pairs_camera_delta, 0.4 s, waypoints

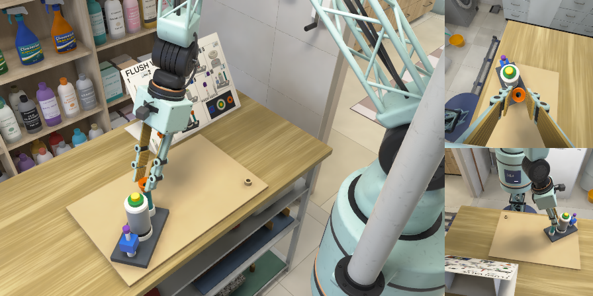R -203 78 1058, -28 87 41, -74 -47 48, 37. Camera 946, 3 -74 -67

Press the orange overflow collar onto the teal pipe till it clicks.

position x=+1 y=-2 z=-1 rotation rx=+0.4 ry=+0.2 rz=-0.3 grip=+40
